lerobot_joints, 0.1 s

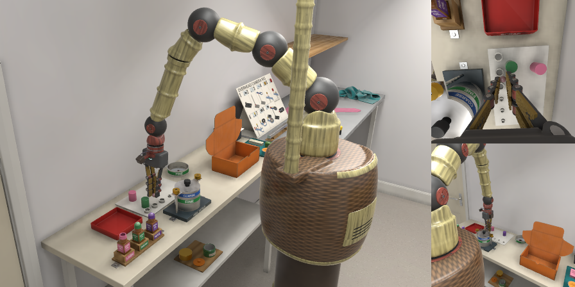R joints -36 49 13 97 8 18 102, 505 360 66, 1 6 -100, 96 29 3, 14. Torso joints 373. Base. Camera -751 1131 913, 69 -60 -40, -65 -76 1
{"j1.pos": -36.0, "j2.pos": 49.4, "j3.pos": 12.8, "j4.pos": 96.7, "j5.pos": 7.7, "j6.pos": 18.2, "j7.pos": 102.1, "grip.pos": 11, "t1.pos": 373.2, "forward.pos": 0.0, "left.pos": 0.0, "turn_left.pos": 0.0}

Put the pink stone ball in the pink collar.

{"j1.pos": -35.5, "j2.pos": 43.5, "j3.pos": 18.4, "j4.pos": 97.9, "j5.pos": 34.2, "j6.pos": 14.9, "j7.pos": 74.2, "grip.pos": 0, "t1.pos": 373.2, "forward.pos": 0.0, "left.pos": -0.1, "turn_left.pos": 0.0}
